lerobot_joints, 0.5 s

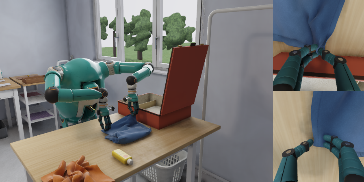R joints 90 47 -74 111 -105 85 -97, 432 -76 21, 4 0 -100, 100 2 4, 26, tips 0 -23 145, 12 21 147, -12 20 147. L joints 100 58 -78 108 -93 82 -108, 481 131 83, 4 1 -100, -100 -1 -4, 0, tips 0 6 145, 12 -9 146, -12 -6 147. Torso joints 424. Base. Camera 1625 -822 624, -73 63 -25, 65 76 -1
{"right_j1.pos": 90.1, "right_j2.pos": 47.5, "right_j3.pos": -74.0, "right_j4.pos": 111.5, "right_j5.pos": -104.6, "right_j6.pos": 85.2, "right_j7.pos": -97.1, "right_grip.pos": 21, "right_thumb_x.pos": 0.0, "right_thumb_y.pos": -22.6, "right_thumb_z.pos": 145.2, "right_index_x.pos": 11.5, "right_index_y.pos": 21.1, "right_index_z.pos": 146.7, "right_middle_x.pos": -11.5, "right_middle_y.pos": 20.3, "right_middle_z.pos": 146.8, "left_j1.pos": 100.4, "left_j2.pos": 58.0, "left_j3.pos": -77.8, "left_j4.pos": 107.6, "left_j5.pos": -92.9, "left_j6.pos": 82.0, "left_j7.pos": -107.6, "left_grip.pos": 0, "left_thumb_x.pos": 0.0, "left_thumb_y.pos": 5.9, "left_thumb_z.pos": 145.4, "left_index_x.pos": 11.5, "left_index_y.pos": -9.2, "left_index_z.pos": 146.3, "left_middle_x.pos": -11.5, "left_middle_y.pos": -5.9, "left_middle_z.pos": 147.2, "t1.pos": 424.3, "forward.pos": 0.0, "left.pos": 0.0, "turn_left.pos": 0.0}

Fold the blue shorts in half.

{"right_j1.pos": 89.9, "right_j2.pos": 47.4, "right_j3.pos": -74.2, "right_j4.pos": 111.3, "right_j5.pos": -104.9, "right_j6.pos": 84.9, "right_j7.pos": -97.2, "right_grip.pos": 8, "right_thumb_x.pos": 0.0, "right_thumb_y.pos": -15.0, "right_thumb_z.pos": 146.1, "right_index_x.pos": 11.5, "right_index_y.pos": 11.6, "right_index_z.pos": 146.9, "right_middle_x.pos": -11.5, "right_middle_y.pos": 9.9, "right_middle_z.pos": 146.9, "left_j1.pos": 100.4, "left_j2.pos": 58.0, "left_j3.pos": -77.8, "left_j4.pos": 107.6, "left_j5.pos": -92.8, "left_j6.pos": 82.0, "left_j7.pos": -107.6, "left_grip.pos": 0, "left_thumb_x.pos": 0.0, "left_thumb_y.pos": -21.8, "left_thumb_z.pos": 127.6, "left_index_x.pos": 11.5, "left_index_y.pos": 13.2, "left_index_z.pos": 134.9, "left_middle_x.pos": -11.5, "left_middle_y.pos": 17.6, "left_middle_z.pos": 133.7, "t1.pos": 424.2, "forward.pos": 0.0, "left.pos": 0.1, "turn_left.pos": 0.0}
